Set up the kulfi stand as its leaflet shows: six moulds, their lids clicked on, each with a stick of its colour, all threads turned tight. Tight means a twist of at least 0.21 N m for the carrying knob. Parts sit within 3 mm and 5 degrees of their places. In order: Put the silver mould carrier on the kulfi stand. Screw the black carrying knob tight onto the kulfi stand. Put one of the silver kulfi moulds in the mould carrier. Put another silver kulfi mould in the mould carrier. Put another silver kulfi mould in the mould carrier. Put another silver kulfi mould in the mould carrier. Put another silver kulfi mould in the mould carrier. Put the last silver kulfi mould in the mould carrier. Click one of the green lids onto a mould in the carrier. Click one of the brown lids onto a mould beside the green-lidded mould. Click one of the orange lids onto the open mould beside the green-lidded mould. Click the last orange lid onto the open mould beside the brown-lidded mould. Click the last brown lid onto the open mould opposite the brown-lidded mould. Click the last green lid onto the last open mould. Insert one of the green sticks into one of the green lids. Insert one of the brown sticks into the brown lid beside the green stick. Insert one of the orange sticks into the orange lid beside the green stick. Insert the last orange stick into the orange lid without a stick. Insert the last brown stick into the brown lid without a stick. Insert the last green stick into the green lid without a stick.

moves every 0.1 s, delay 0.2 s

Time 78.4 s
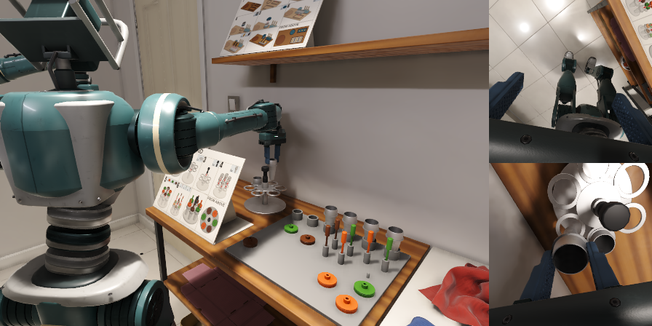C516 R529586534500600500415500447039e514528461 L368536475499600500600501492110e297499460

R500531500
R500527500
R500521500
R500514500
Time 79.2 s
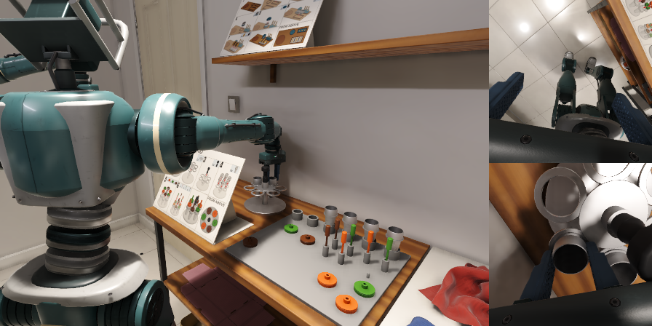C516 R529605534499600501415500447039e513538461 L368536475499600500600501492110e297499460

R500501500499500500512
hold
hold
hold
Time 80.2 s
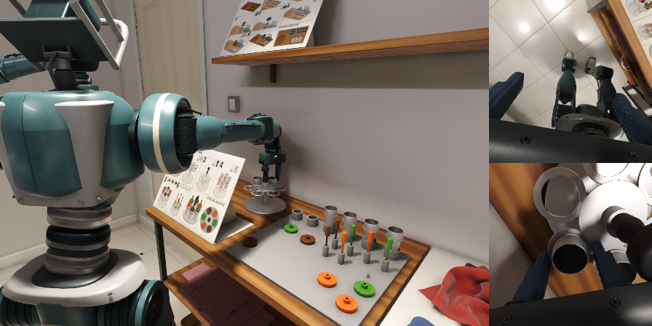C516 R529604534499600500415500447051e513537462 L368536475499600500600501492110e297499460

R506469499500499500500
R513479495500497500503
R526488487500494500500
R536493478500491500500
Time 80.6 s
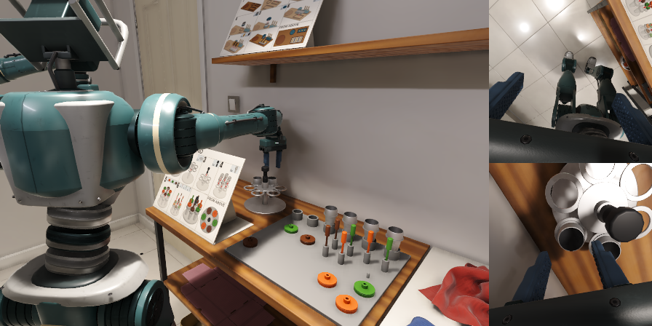C516 R530590534500600501416500446051e515530460 L368536475499600500600501492110e297499460

R540498469500489500500
R538502463500489500500
R534504459500489500500
R531505456500488500500
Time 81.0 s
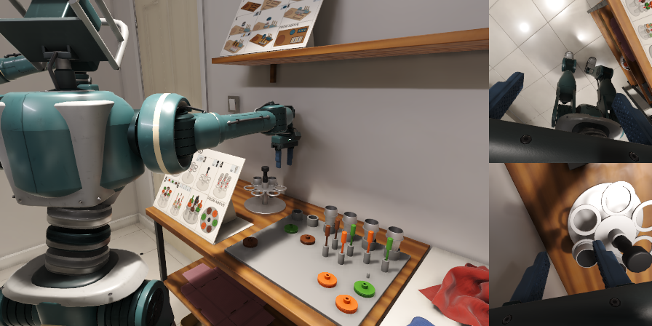C516 R543586525500600501423500437054e523529452 L368536475499600500600501492110e297499460

R529505454499488500500
R527506454499489500500
R525507453499489501500
R524508452500489501500
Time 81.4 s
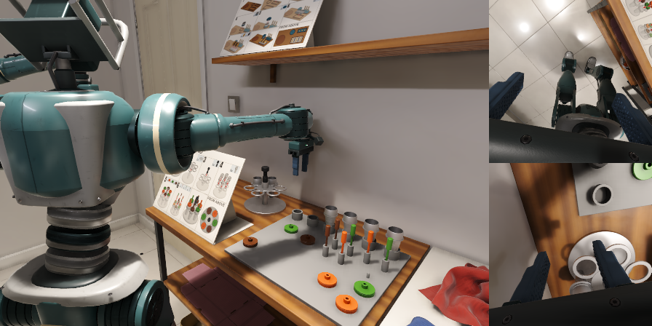C516 R556588506500600501435501424054e534529434 L368536475499600500600501492110e297499460

R523508452500489500500
R522508452499489500500
R521508453499489500500
R519509455500490500500
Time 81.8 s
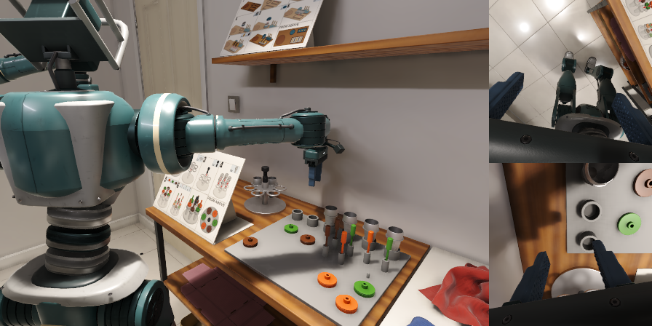C516 R566592485500600501448501415054e540530415 L368536475499600500600501492110e297499460

R514509465500492500500
R509508477500495501500
R504506489
R502502496499499500500
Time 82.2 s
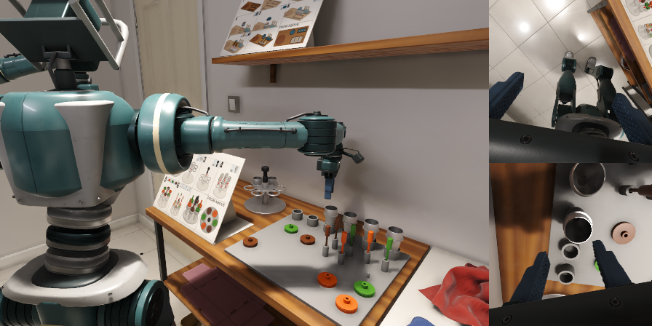C516 R573595467501600500461501408054e541531400 L368536474499600500600501492110e297499460

hold
hold
R500509500
R500518499501500500500
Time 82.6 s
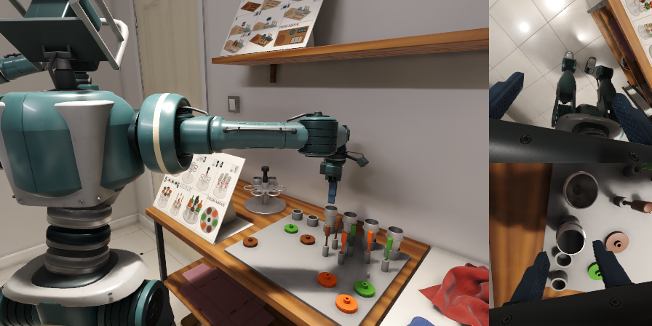C516 R574597464500600500463500407054e541531398 L368536475499600500600501492110e297499460

R500521498
R500518499
R500516500
R500514500
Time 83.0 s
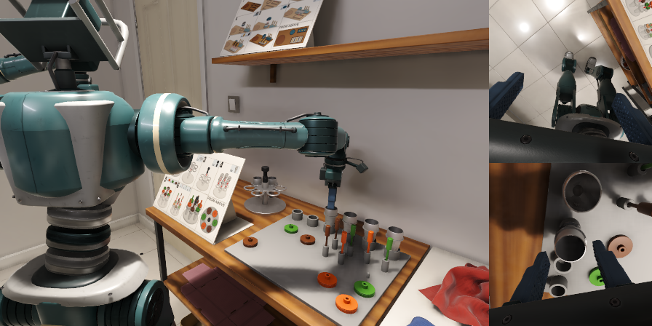C516 R574602464500600500463500407054e541531398 L368536475499600500600501492110e297499460

R500508500
hold
hold
R500500500500501500460
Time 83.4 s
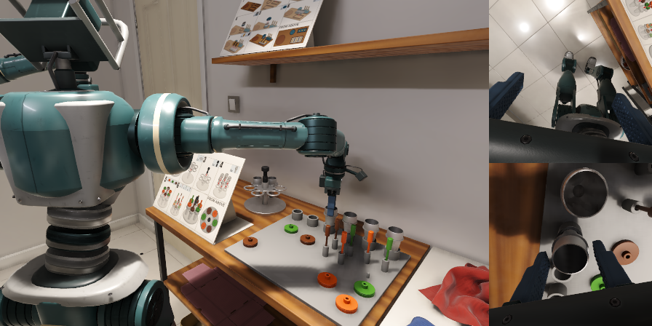C516 R574608464500600500463500407054e541531400 L368536475499600500600501492110e297499460

R500500500500501500460
R500500500500500500460
R500500500500500500460
hold
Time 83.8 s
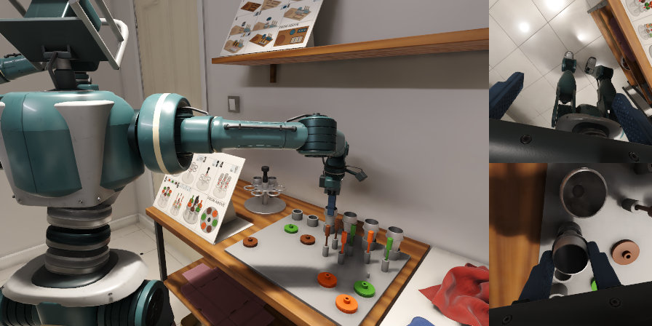C516 R574608464500600500463500407041e541531400 L368536475499600500600501492110e297499460

hold
R500487500
R499475501
R495467502500499500500
R489468505
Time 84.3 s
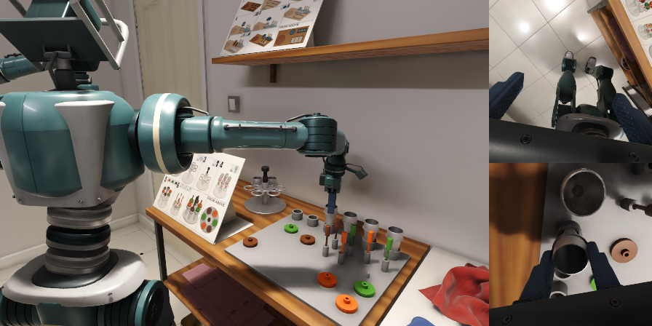C516 R574604464500600500463500407040e541531399 L368536475499600500600501492110e297499460

R475471512500498500500
R461476520500496500500
R453481525500495500500
R450486527500495500500
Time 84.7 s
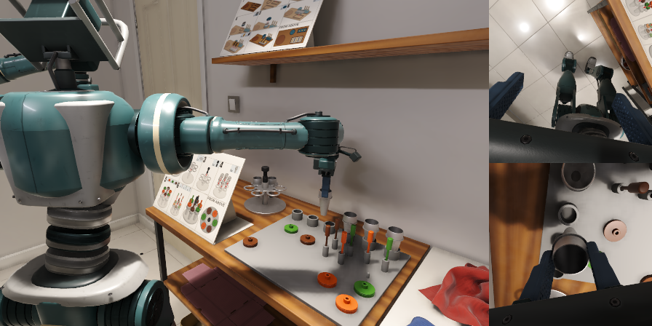C516 R566592467500600501465501406040e541530397 L368536475499600500600501492110e297499460

R450491527500495501500
R450494528499495501500e499497527
R450495530499496500500e497495532 Le499498499
R450496532500496500500e495495535
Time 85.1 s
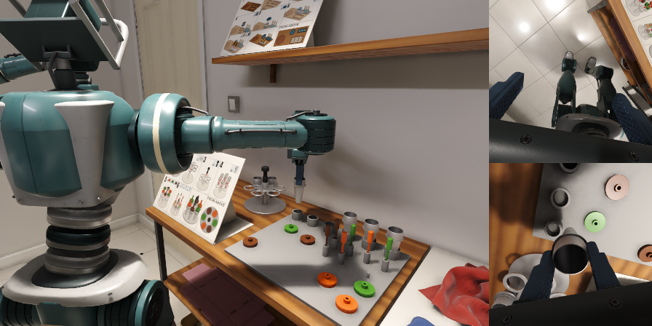C516 R546586479500600501472501404040e541530403 L368536475499600500600501492110e297499460

R452495533501495500500e492496538
R454496534500495501500
R456497537500495501500
R458498540500495500500
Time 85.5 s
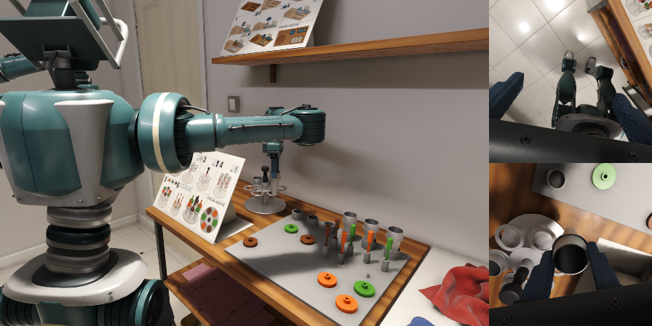C516 R526584494500600500479500402040e539528418 L368536475499600500600501492110e297499460

R462498543500495500500
R468499543501496500500
R479502536501497500500
R489504527501497500500
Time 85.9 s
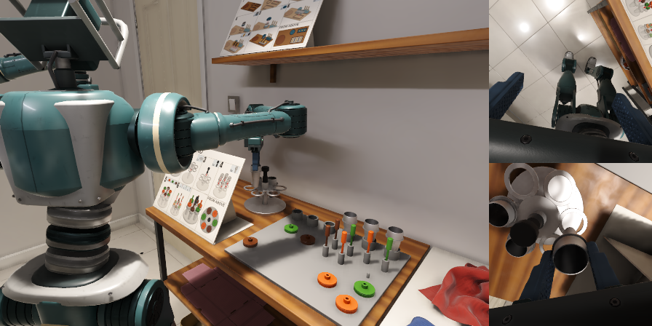C516 R509583512500600499485499401040e532527438 L368536475499600500600501492110e297499460

R496503514
R499501505
hold
hold
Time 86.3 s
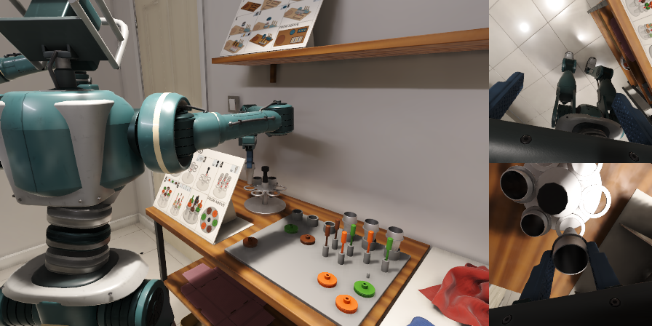C516 R505584521500600500489500401040e525528449 L368536475499600500600501492110e297499460

R500511500
R501522500
R501530499
R500532500e498509503
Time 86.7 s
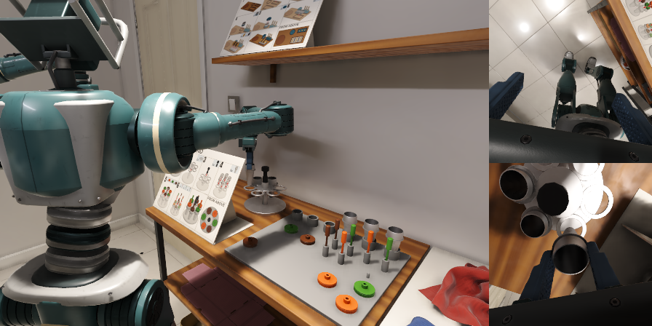C516 R505587521500600500489500401040e525528449 L368536475499600500600501492110e297499460

R500531500e498508502
R500527500
R500520499
R500513500
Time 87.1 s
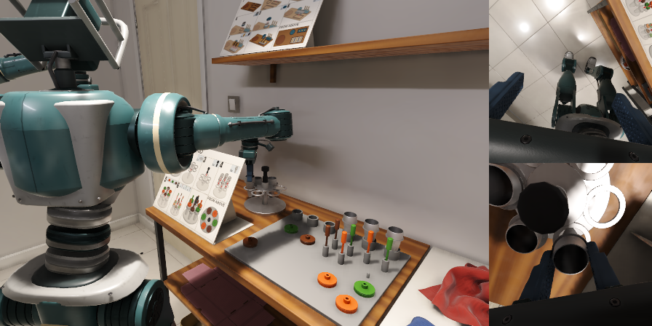C516 R505600521500600500489500401040e525532450 L368536475499600500600501492110e297499460

R500507500
hold
hold
R500500500500500500511
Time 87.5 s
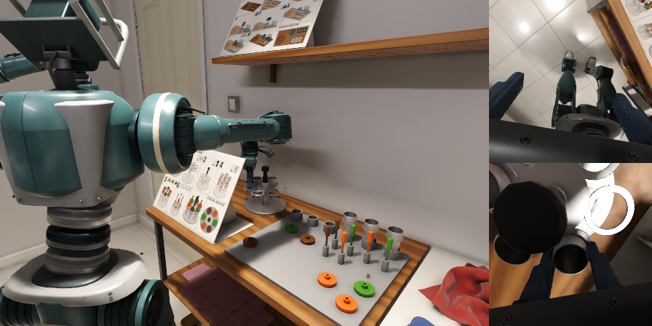C516 R505605521500600500489500401040e524535450 L368536475499600500600501492110e297499460

hold
hold
hold
hold
hold
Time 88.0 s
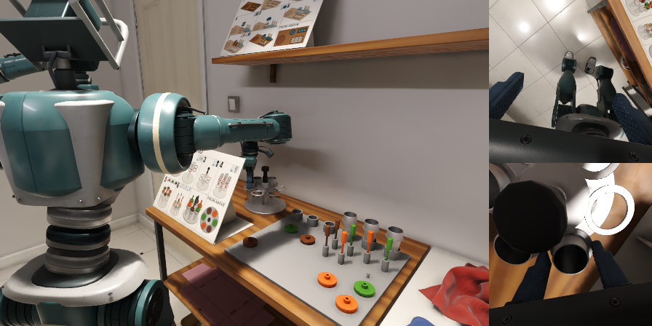C516 R505605521500600500489500401051e524535450 L368536475499600500600501492110e297499460

R500490499
R500480496500500500503
R502477484
R505481470500499500500
R514486458
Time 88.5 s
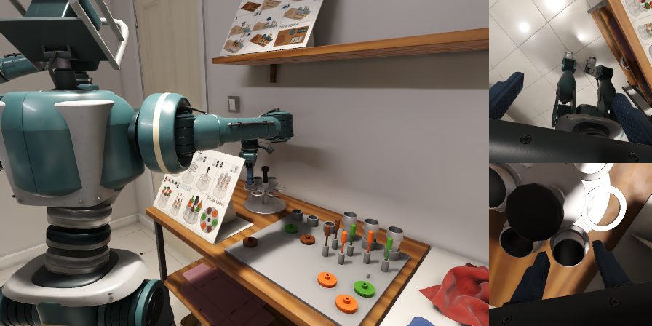C516 R505600520500600500489500401054e525533449 L368536475499600500600501492110e297499460

R522491451499499500500
R530495451499498500500
R536497454
R540499458
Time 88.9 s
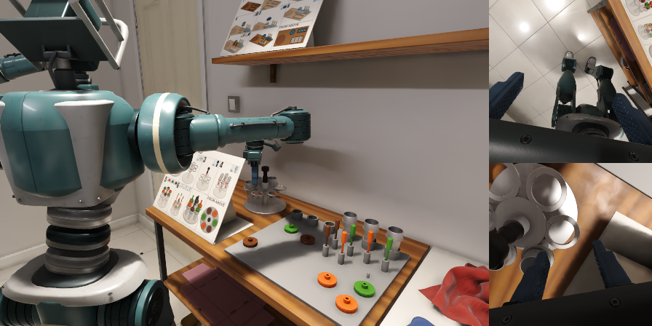C516 R511595502500600500490500400054e534531434 L368536475499600500600501492110e297499460

R543500461499498501500
R546500464
R548500467500498500500
R549500469
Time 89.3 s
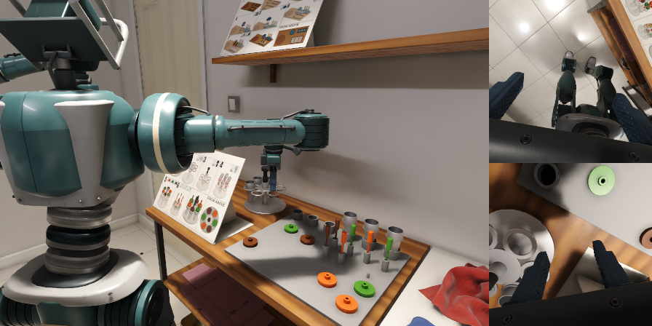C516 R528594484500600500493500400054e540531412 L368536475499600500600501492110e297499460

R550500471499499500500
R551500472499498500500
R552500474
R553501475500499500500
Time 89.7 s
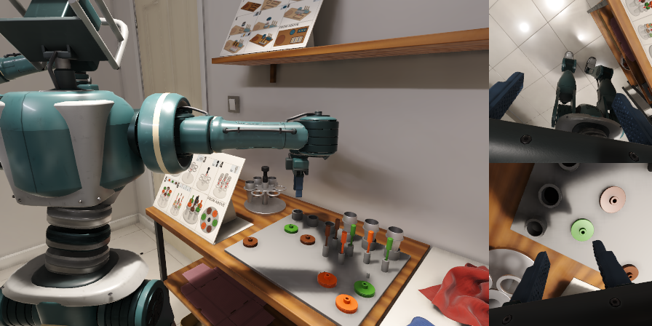C516 R549594470500600500495500400054e541530397 L368536475499600500600501492110e297499460

R553502476500499500500
R552502477500498499500e500503496 Le499500500
R549503479500498499500
R540505484
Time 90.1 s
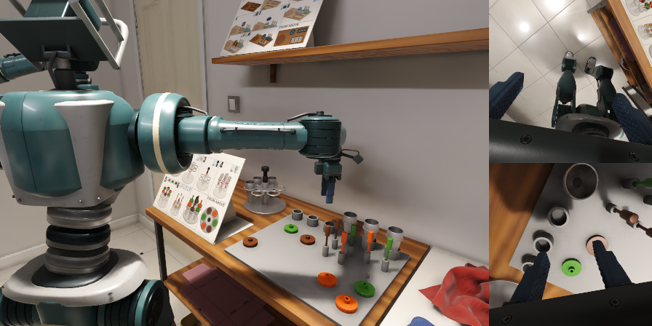C516 R571595459499600500497500400054e540530391 L368536475499600500600501492110e297499460

R528506489
R514504495
hold
hold
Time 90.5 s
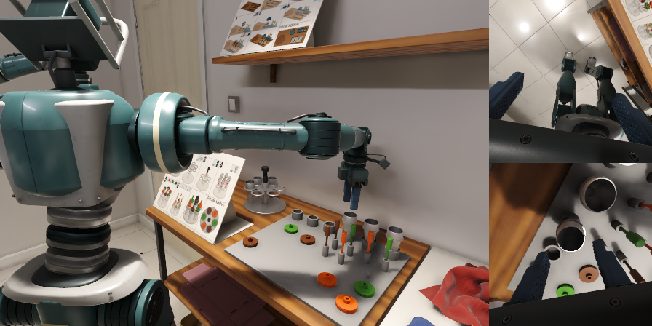C516 R585597452500600500498500400054e540530393 L368536475499600500600501492110e297499460

hold
R500508500
R500517500501500500500
R500521500
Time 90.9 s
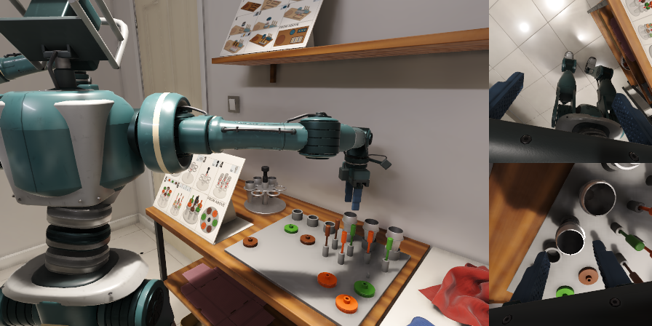C516 R586597452500600500498500400054e540530393 L368536475499600500600501492110e297499460

R500519500
R500516500
R500514500
R500508500
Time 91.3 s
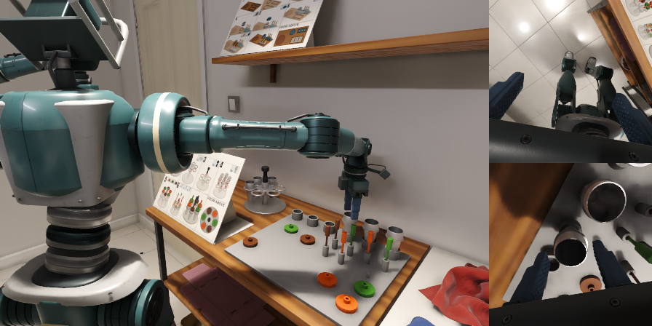C516 R586605452500600501498501400054e540531394 L368536475499600500600501492110e297499460

hold
hold
hold
hold
R500500500500500500460
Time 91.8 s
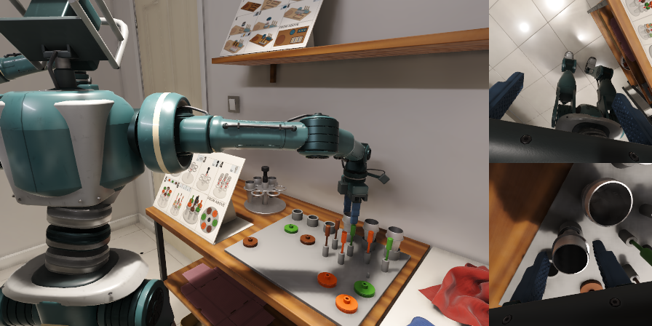C516 R586608452500600501499501400054e540531396 L368536475499600500600501492110e297499460

R500500500500500500460
R500500500500500500460
R500500500500500500460
R500500500500500500490
R500500500500500500490
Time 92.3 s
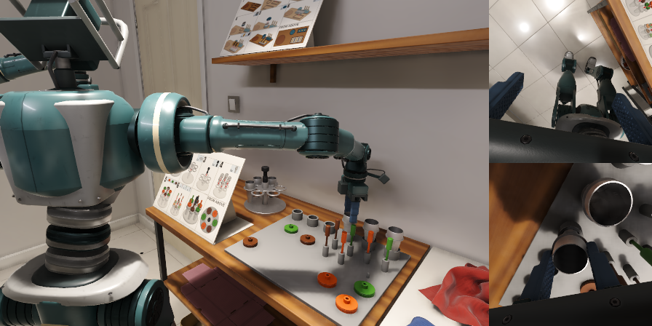C516 R586608452500600501499501400040e540531396 L368536475499600500600501492110e297499460

R500500500500500500490
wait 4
R500488500
R500477501
R498475503
R496480507
R490484519
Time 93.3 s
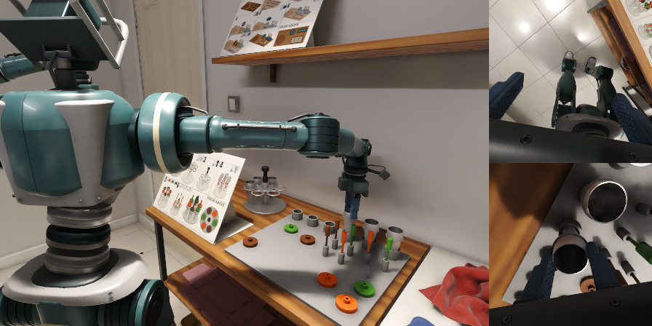C516 R586603452500600501499501400039e540530394 L368536475499600500600501492110e297499460

R482486532500501500500
R476487542500502500500
R473488545
R471489546500502500500
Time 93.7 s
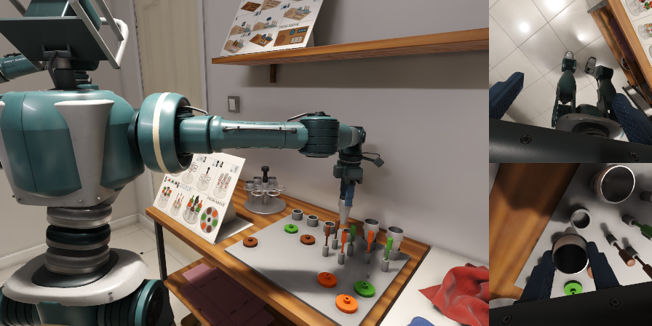C516 R582596459500600501498501400039e541530397 L368536475499600500600501492110e297499460

R469489546500502500500
R468490545500502500500e495496535 Le500500500
R467490545500502500500
R467490544500502500500
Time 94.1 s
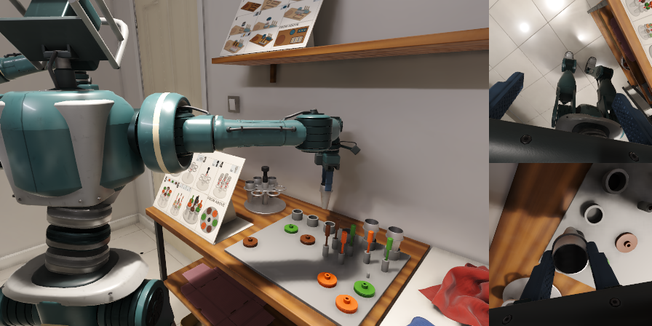C516 R570591479500600501495501400039e540530410 L368536475499600500600501492110e297499460

R465492543500502500500
R464492542
R463492540500502500500
R463493539500502500500
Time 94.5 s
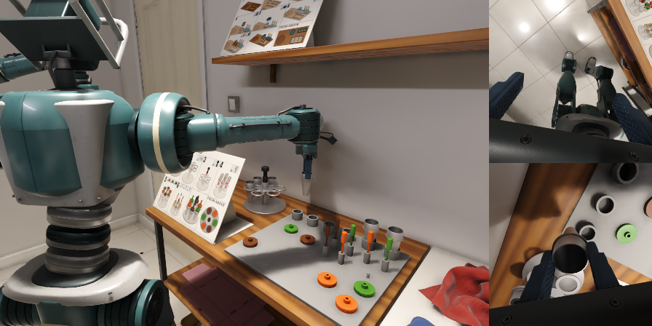C516 R557587498500600500492500400039e537529426 L368536475499600500600501492110e297499460

R464495536
R471498528500501500500
R480501519
R490501509
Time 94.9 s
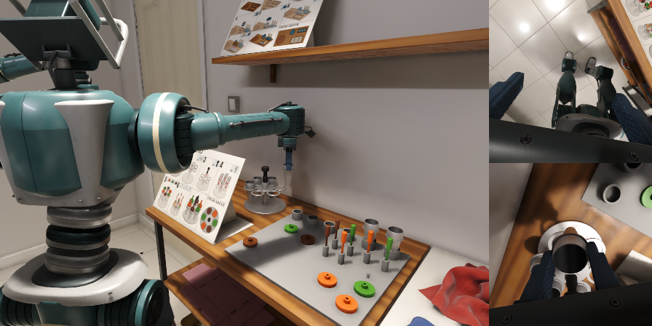C516 R542584515500600500490500401039e530528441 L368536475499600500600501492110e297499460

hold
R500500500
hold
R501502500
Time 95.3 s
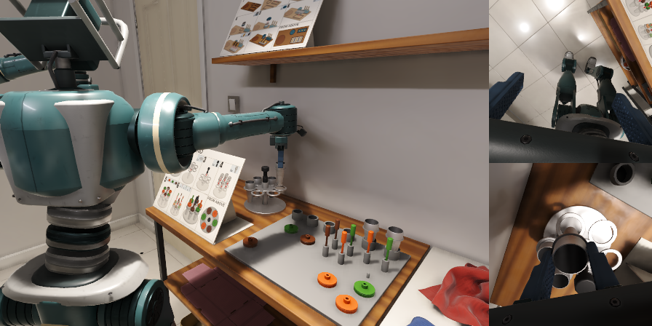C516 R536584521500600500489500401039e527528446 L368536475499600500600501492110e297499460

R501511499
R501521499501500500500
R501530499
R501533499e500509500
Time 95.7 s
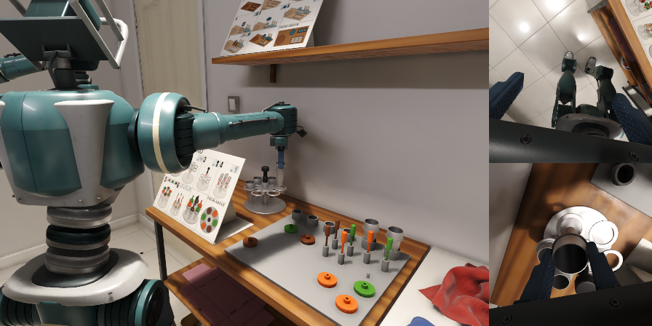C516 R537586521500600500489500401039e527529446 L368536475499600500600501492110e297499460

R500532500
R500527500
R500520499
R500514500
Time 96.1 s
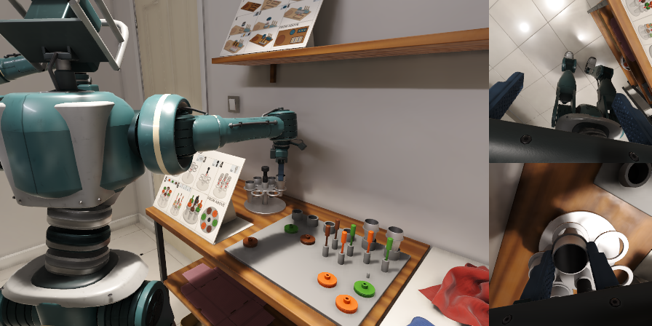C516 R537599520500600501489501401039e527533446 L368536475499600500600501492110e297499460

R500507500
hold
hold
hold
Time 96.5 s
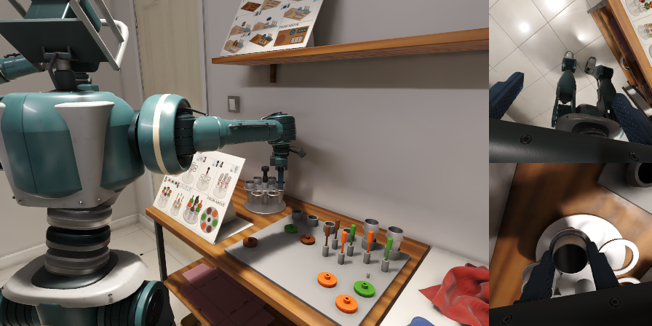C516 R537605520500600501489501401039e526535447 L368536475499600500600501492110e297499460

R500501500500500500512
hold
hold
hold
hold
